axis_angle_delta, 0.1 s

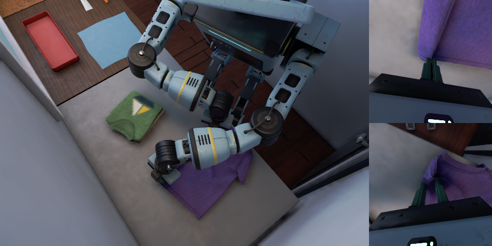R 380 95 797, 0 1 -100, -22 98 1, 24. L 667 33 820, 16 -6 -99, 23 97 -2, 2. Base. Camera 847 218 1827, -37 -21 -90, -54 84 2

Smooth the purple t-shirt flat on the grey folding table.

right position: 0.0 0.0 -0.1; rotation: -1.00 0.03 -0.01 0.1; gripper: 2.4
left position: 0.2 0.9 -0.6; rotation: -0.93 0.24 0.29 1.5; gripper: 0.4
base: 0.0 0.0 0.0
